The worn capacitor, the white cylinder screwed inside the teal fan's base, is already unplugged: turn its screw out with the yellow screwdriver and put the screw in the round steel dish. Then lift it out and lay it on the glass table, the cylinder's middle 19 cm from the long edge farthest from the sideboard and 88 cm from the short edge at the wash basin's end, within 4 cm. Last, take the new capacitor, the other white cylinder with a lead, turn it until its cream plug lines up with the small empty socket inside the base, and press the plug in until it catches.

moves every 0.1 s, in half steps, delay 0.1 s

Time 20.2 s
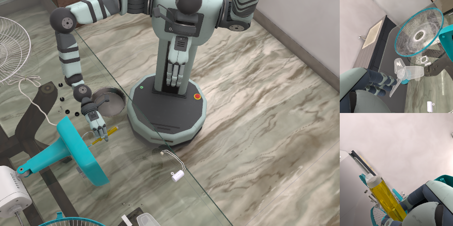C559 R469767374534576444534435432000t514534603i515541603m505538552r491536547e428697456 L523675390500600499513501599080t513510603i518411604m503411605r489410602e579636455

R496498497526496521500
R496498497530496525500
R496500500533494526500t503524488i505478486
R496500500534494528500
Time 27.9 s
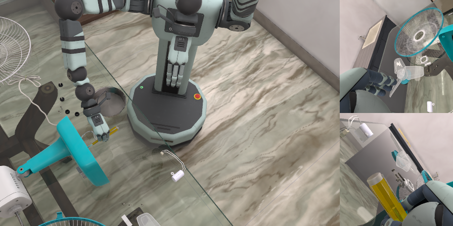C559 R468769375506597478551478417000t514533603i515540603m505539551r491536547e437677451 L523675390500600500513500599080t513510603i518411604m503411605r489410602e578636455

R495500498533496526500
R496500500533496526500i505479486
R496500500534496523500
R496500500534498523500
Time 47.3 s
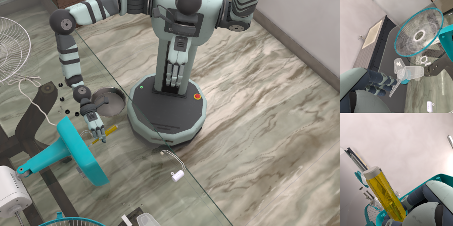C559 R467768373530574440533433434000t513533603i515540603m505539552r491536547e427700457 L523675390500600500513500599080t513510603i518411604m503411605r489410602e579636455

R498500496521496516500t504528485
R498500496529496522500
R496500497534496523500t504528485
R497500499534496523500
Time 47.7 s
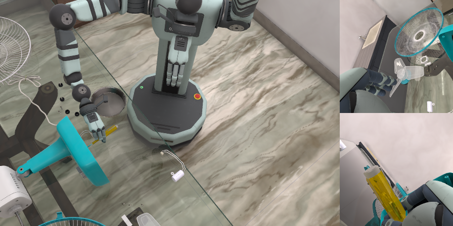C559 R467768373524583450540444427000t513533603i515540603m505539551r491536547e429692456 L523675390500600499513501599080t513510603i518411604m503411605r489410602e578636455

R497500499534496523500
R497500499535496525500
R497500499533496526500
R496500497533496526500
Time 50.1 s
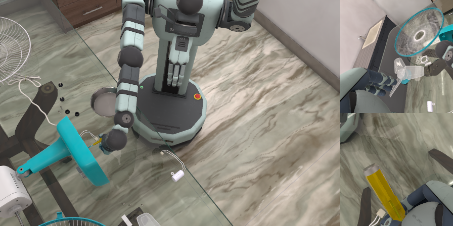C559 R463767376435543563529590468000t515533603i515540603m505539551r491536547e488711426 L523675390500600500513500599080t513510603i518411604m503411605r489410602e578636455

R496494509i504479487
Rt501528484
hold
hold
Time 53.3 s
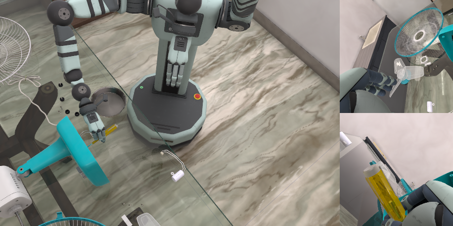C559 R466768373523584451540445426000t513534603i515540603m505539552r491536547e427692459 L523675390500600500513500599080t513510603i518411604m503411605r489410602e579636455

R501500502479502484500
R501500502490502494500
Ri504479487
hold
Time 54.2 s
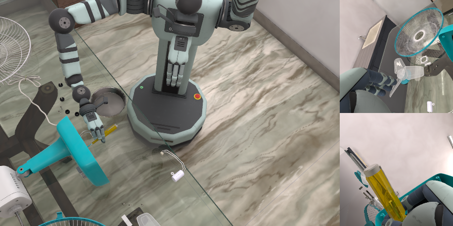C559 R466768373530575440534433433000t513534603i515540603m505539552r491536547e425701459 L523675390500600499513501599080t513510603i518411604m503411605r489410602e579636455

R498500496529496522500
R498500496532496524500
R497500499534496523500
R496500500534496523500
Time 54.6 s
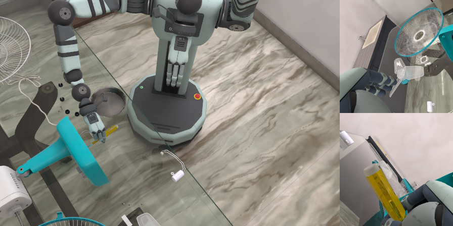C559 R466768373519589458545454423000t514533603i515540603m505539551r491536547e427691458 L523675390500600499513500599080t513510603i518411604m503411605r489410602e578636455

R496500500534496523500
R497500499535496525500
R497500499535496525500
R496500500535496525500
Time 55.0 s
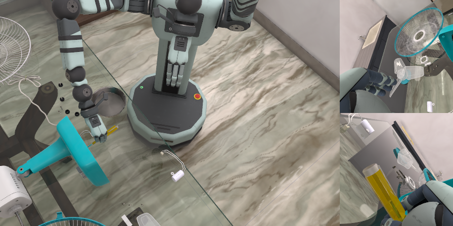C559 R465769374504598480553481417000t514533603i515540603m505539551r491536547e434679453 L523675390500600499513500599080t513510603i518411604m503411605r489410602e578636455

R496500500535498525500
R496500500533498526500
R496502500532496524500t502528485
R494502501534496523500
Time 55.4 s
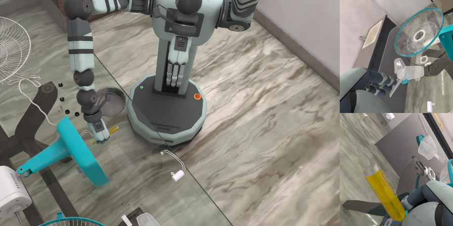C559 R465769374486599503556510418000t514533603i515540603m505539551r491536547e446672446 L523675390500600499513501599080t513510603i518411604m503411605r489410602e578636455

R494500501535498525500
R494500501535498525500
R496500500535498525500
R495500503535498525500
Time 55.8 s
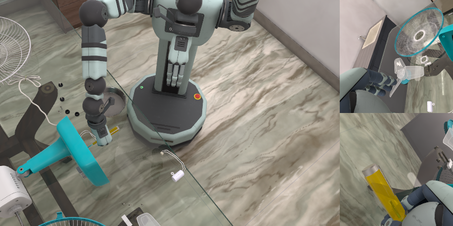C559 R464769375470592525554538425000t514533603i515540603m505539551r491536547e460671438 L523675390500600499513501599080t513510603i518411604m503411605r489410602e578636455

R494500501533498526500
R494500501532496524500
R495500503532496524500
R493500504535498525500
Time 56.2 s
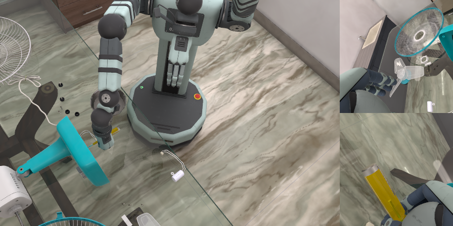C559 R463768376454577543548563439000t514533603i515540603m505539551r491536547e474677431 L523675390500600499513501599080t513510603i518411604m503411605r489410602e578636455

R492500502535498525500
R494498501532498524500
R495498503532498524500
R495498503529498522500
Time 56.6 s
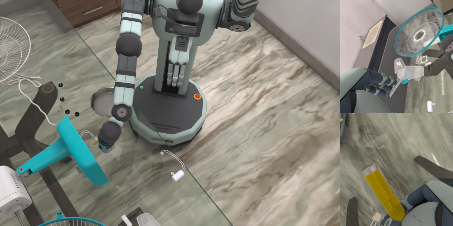C559 R462768376441556558536583457000t515533603i515540603m505539551r491536547e488692426 L523675390500600499513501599080t513510603i518411604m503411605r489410602e578636455

R496500504519498515500e492578502
R495500507511500508500
R493496508507500505500t501528485
hold
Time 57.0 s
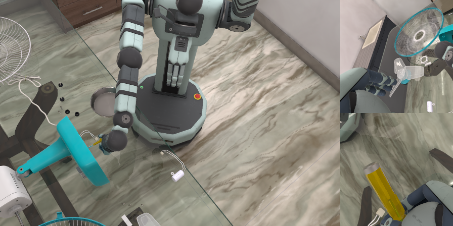C559 R462767376435543563529590469000t515533603i515540603m505539551r491536547e488709426 L523675390500600499513501599080t513510603i518411604m503411605r489410602e578636455

hold
hold
R496496509
R498496510
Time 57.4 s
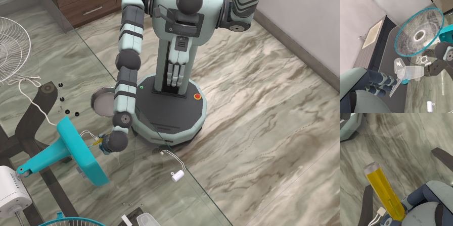C559 R462767376434542563529591470000t515533603i515540603m505539551r491536547e487713426 L523675390500600499513501599080t513510603i518411604m503411605r489410602e578636455

R499496507490504494500
R499496507479506484500
R499494507471506478500
R498496505469506478500t501528485
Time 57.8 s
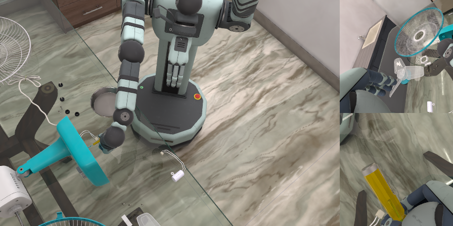C559 R462768376439552560534585460000t514533603i515540603m505539551r491536547e490699425 L523675390500600500513500599080t513510603i518411604m503411605r489410602e578636455

R498496505468504476500
R499496503468504476500
R500496500468506476500
R500496500469506478500
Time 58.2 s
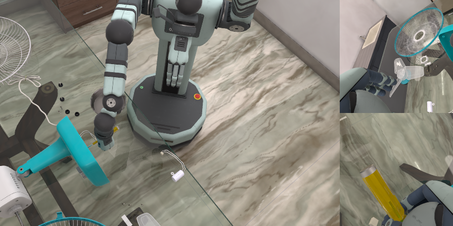C559 R463768376452574546546566441000t513533603i515540603m505539552r491536547e481680429 L523675390500600500513500599080t513510603i518411604m503411605r489410602e578636455

R498496501469506478500
R498498501468504476500
R498498501468504476500
R498498501468504476500
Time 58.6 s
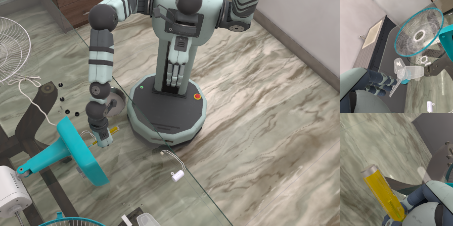C559 R463769376465588531553546428000t513534603i515540603m505539552r491536547e467671435 L523675390500600500513500599080t513510603i518411604m503411605r489410602e578636455

R498498501468504476500
R498498501468504476500
R499498503468506476500
R499498503469504478500
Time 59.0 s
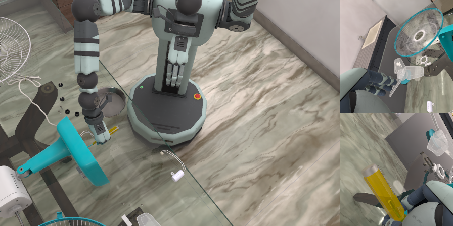C559 R464769375484599506556514418000t513534603i515540603m505539552r491536547e454669442 L523675390500600500513500599080t513510603i518411604m503411605r489410602e578636455

R498500501471504477500
R498500501470504475500
R499500503468504476500t504527486
R499500503469504478500
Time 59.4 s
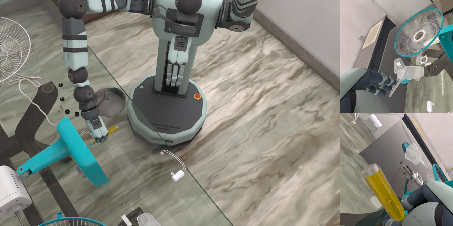C559 R465769374502599484553485417000t512534603i515540603m505539552r491536547e441674449 L523675390500600500513500599080t513510603i518411604m503411605r489410602e578636455

R501500502469504478500
R501498502468504476500
R501500502468504476500
R501500502469504478500
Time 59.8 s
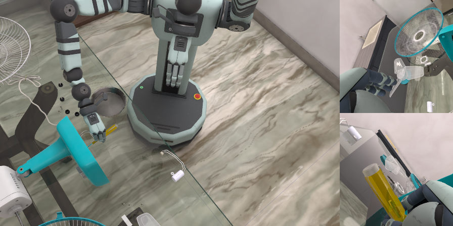C559 R466768374515592464547461420000t513534603i515540603m505539552r491536547e432683455 L523675390500600500513500599080t513510603i518411604m503411605r489410602e578636455

R503498501468504476500
R503498501468502476500
R502500504477502485500
hold
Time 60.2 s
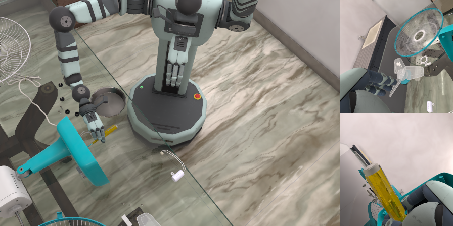C559 R466768373529576442534435432000t513534603i515540603m505539552r491536547e427697457 L523675390500600500513500599080t513510603i518411604m503411605r489410602e578636455

R503496501496500497500
hold
R503498501
hold
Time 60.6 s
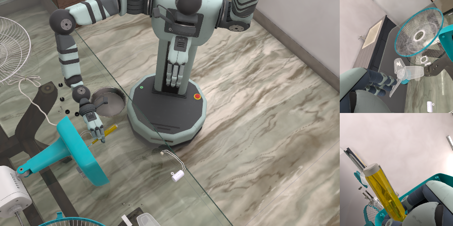C559 R466768373530574439533432434000t513534603i515540603m505539552r491536547e427700457 L523675390500600500513500599080t513510603i518411604m503411605r489410602e579636455

R500498500
R496498497
R496500496511498508500
R496500496522496518500
R496500497529496522500
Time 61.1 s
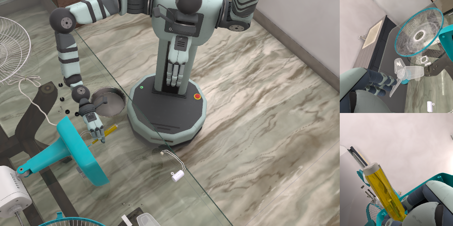C559 R466768373528578444536437431000t514533603i515540603m505539551r491536547e427698457 L523675390500600499513501599080t513510603i518411604m503411605r489410602e579636455

R496500497532498524500t503528485
R496500497534498523500
R495500498534496523500
R496500500535496525500
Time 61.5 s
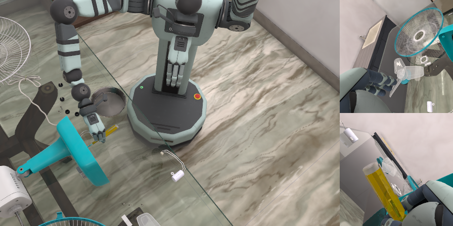C559 R466768373516592463547460421000t514533603i515540603m505539551r491536547e431685455 L523675390500600500513500599080t513510603i518411604m503411605r489410602e578636455

R496500500535496525500
R495500498534496523500
R495502498532496524500
R496500500533498526500
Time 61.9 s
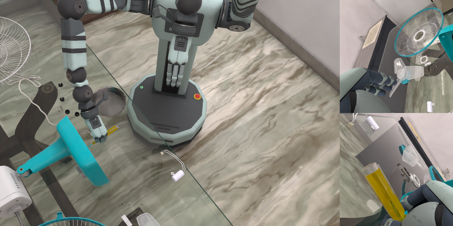C559 R465769374500599486554488417000t514533603i515540603m505539551r491536547e440675450 L523675390500600499513500599080t513510603i518411604m503411605r489410602e578636455

R496500500535498525500
R495500498535496525500
R496500500535496525500
R494500501533498526500
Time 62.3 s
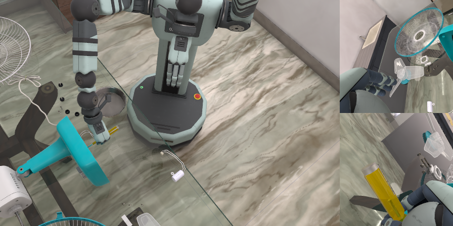C559 R464769375482598509556517419000t514533603i515540603m505539551r491536547e453670443 L523675390500600499513501599080t513510603i518411604m503411605r489410602e578636455

R494500501532498524500
R494500501534496523500
R494502501535498525500
R494502501533498526500
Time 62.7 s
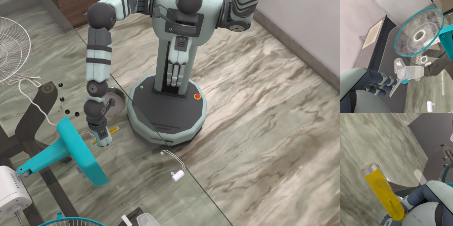C559 R463769375468590528554542427000t514533603i515540603m505539551r491536547e466671436 L523675390500600499513501599080t513510603i518411604m503411605r489410602e578636455

R494500501532498524500
R494500501532498524500
R492500502532498524500
R492500502535496525500
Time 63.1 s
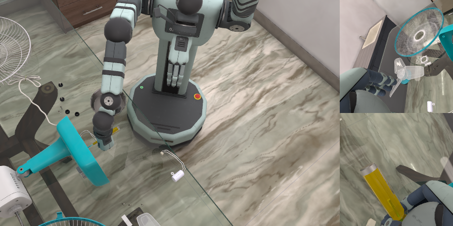C559 R463768376450572548545569443000t515533603i515540603m505539551r491536547e479679430 L523675390500600499513501599080t513510603i518411604m503411605r489410602e578636455

R494500501534496523500
R494500501532498524500
R493500504529498523500t501528485
R494500505519498515500
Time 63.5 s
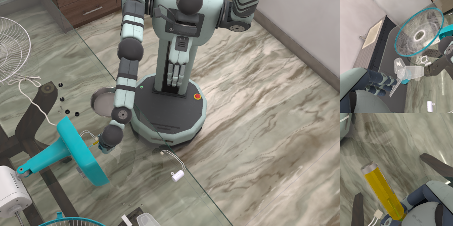C559 R462767376439553559535585460000t515533603i515540603m505539551r491536547e489697426 L523675390500600499513501599080t513510603i518411604m503411605r489410602e578636455

R493500508511500508500
R493496508504502504500
hold
hold
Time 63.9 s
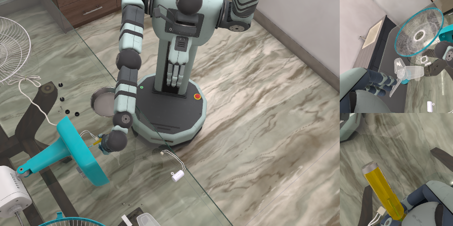C559 R462767376435542563529591469000t515533603i515540603m505539551r491536547e487711426 L523675390500600499513501599080t513510603i518411604m503411605r489410602e578636455

hold
hold
R496500509
R497500508496502497500
R497500508485504487500
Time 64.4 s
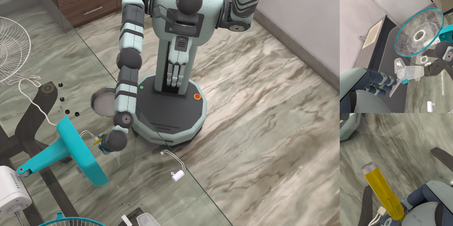C559 R462767376435542563529591469000t515533603i515540603m505539551r491536547e488711426 L523675390500600500513500599080t513510603i518411604m503411605r489410602e578636455

R497498508474506479500i505478486
R497496508469506478500t500528485
R498500505469504478500
R497498504468504476500
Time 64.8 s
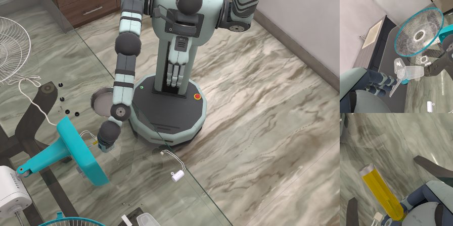C559 R462768376444562555539578452000t514533603i515540603m505539551r491536547e487691426 L523675390500600500513500599080t513510603i518411604m503411605r489410602e578636455

R498498501468506476500t502528485
R498496501466506477500
R498498501468506476500
R498498501467506474500
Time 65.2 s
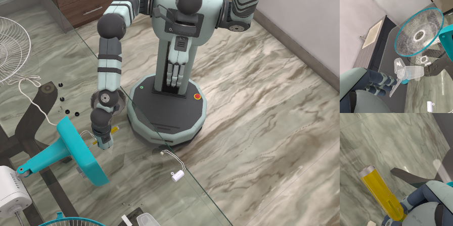C559 R463769376455579542548560436000t513533603i515540603m505539552r491536547e474677431 L523675390500600500513500599080t513510603i518411604m503411605r489410602e578636455

R498498501467504474500
R498496501468504476500
R498498501468506476500
R498500501468506476500
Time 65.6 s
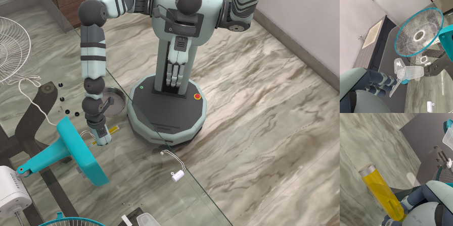C559 R464769375474595519555531422000t513533603i515540603m505539552r491536547e459671439 L523675390500600500513500599080t513510603i518411604m503411605r489410602e578636455

R496500502468504476500
R496498502468504476500
R498498501468504476500
R498500501467504474500
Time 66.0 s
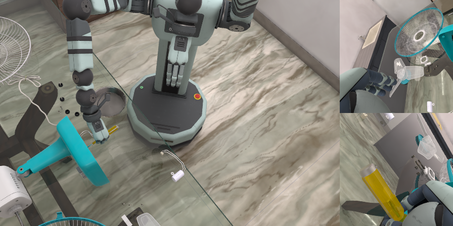C559 R464769375490599499556505417000t513533603i515540603m505539552r491536547e445672446 L523675390500600500513500599080t513510603i518411604m503411605r489410602e578636455

R499502503468504476500
R499500503468504476500
R498500501468504476500t504527486
R499500503468504476500
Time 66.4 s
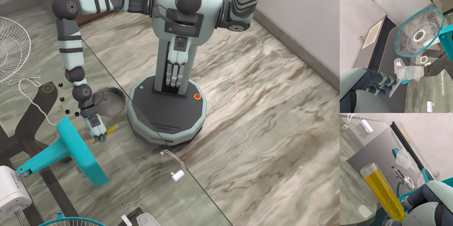C559 R465769374509596473550472418000t512534603i515540603m505539552r491536547e434680454 L523675390500600500513500599080t513510603i518411604m503411605r489410602e578636455

R501500502466504477500
R501500502466504477500
R501500502468504476500
R501500502468504476500
